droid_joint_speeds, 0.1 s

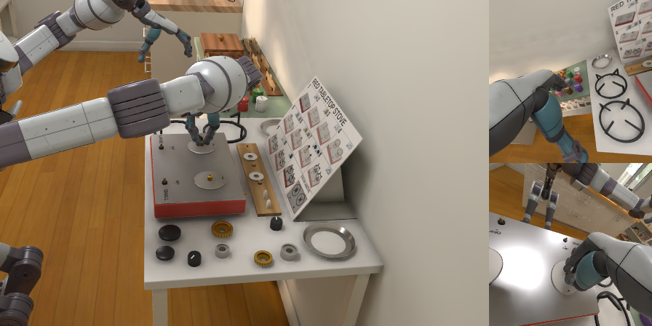R joints 146 7 -113 65 -29 93 72, 743 106 92, 1 -2 -100, -92 38 -2, 2, tips 20 47 153, 34 68 154, 9 71 154. L joints 129 76 -59 121 73 -100 57, 643 415 243, 1 0 -100, -94 -34 -1, 119, tips 22 29 142, 30 -145 144, 6 -145 145. Torso joints 268. Base. Camera 576 -1195 843, 19 82 -53, 98 -18 8

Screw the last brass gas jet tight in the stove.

[0.41, 0.46, -0.42, 0.87, 0.25, -1.70, 1.66, 1.00, 0.000, 0.000, 0.000, 0.000, 0.000, 0.000, 0.000, 0.000, 0.000, 0.00, 0.01, 0.00, 0.00, 0.00, 0.01, 0.00, 0.00, 0.000, 0.000, 0.000, 0.000, 0.000, 0.000, 0.000, 0.000, 0.000, 0.001, 0.000, 0.000, 0.00]
